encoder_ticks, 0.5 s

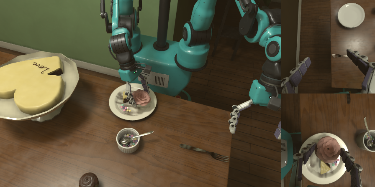R joints -20 5 138 16 78 124, 384 26 72, 9 33 -94, 96 -27 0, 82. L joints 30 9 105 7 69 159, 532 432 232, 37 7 -93, 19 -98 0, 116. Torso joints 17. Camera 964 234 806, -62 -22 -76, -34 94 0
1821,2104,3618,2234,2939,3459,82,2390,2146,3237,2133,2835,3862,116,17

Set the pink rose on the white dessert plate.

1820,2190,3733,2235,2941,3459,80,2390,2146,3237,2133,2835,3862,116,17
